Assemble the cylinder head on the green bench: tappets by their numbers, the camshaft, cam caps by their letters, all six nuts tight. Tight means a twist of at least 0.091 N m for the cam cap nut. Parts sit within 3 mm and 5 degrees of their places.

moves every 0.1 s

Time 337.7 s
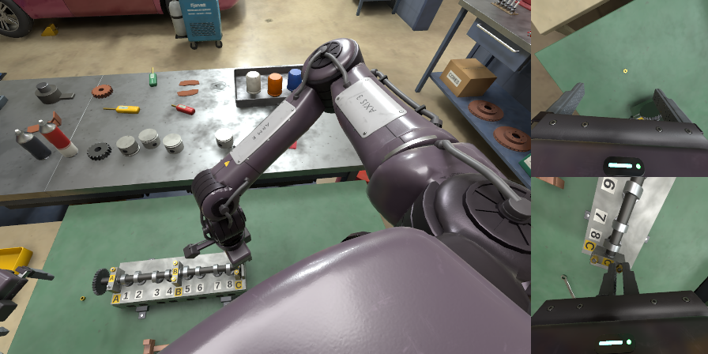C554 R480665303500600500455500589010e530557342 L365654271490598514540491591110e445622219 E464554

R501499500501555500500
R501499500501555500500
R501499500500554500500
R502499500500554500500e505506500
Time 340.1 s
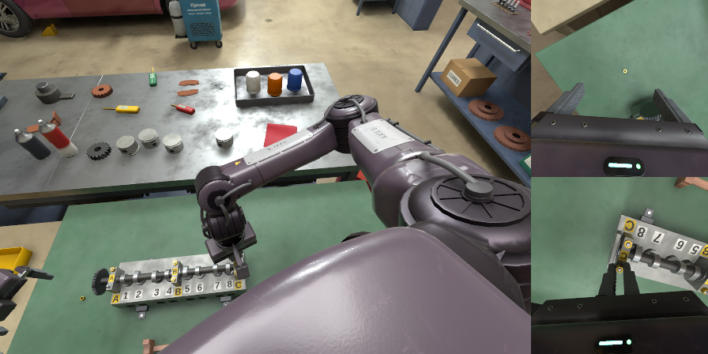C554 R480665303500600500412500452018e542578338 L365654271490598514540491591110e445622219 E464554

hold
R501499498
R501499498500500500500
hold
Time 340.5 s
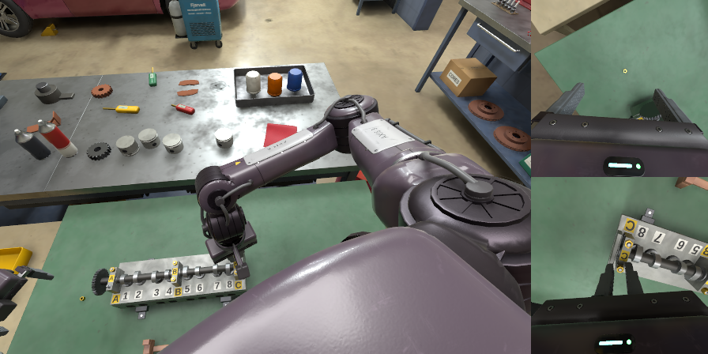C554 R480665303500600500412500452018e542578338 L365654271490598514540491591110e445622219 E464554

hold
R500499499500477500500e493487505
R500499499500453500500e489479507
R500499500500446500500e488476507
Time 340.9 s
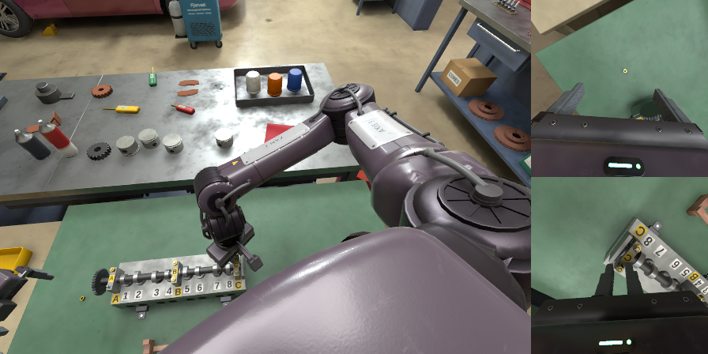C554 R480665303500600500435500424018e539574340 L365654271490598514540491591110e445622219 E464554

R501500499500446500500
R501499499500446500500e493487503
R501499499500446500500
R501499499500446500500
